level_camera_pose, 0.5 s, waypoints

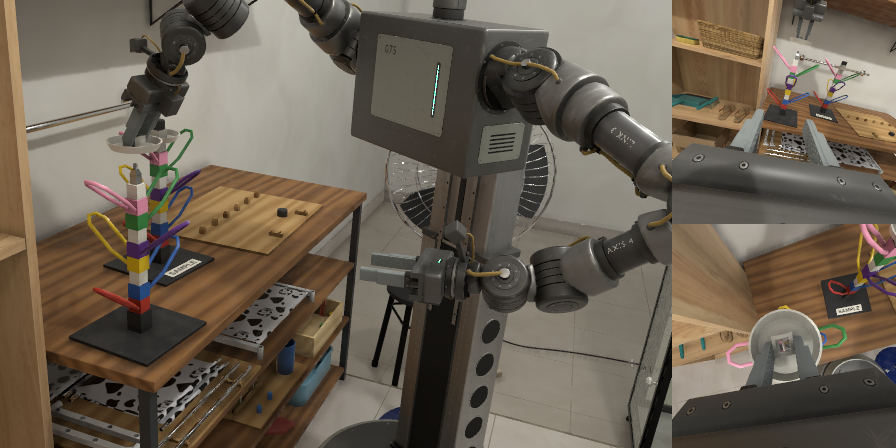R -337 297 1176, -45 87 20, 42 0 91, 27. L 94 436 983, -94 8 33, 33 0 94, 54. Base. Camera 703, 3 35 94, 100 -8 0
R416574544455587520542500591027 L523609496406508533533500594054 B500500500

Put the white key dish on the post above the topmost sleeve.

R416582544456587521542500591001
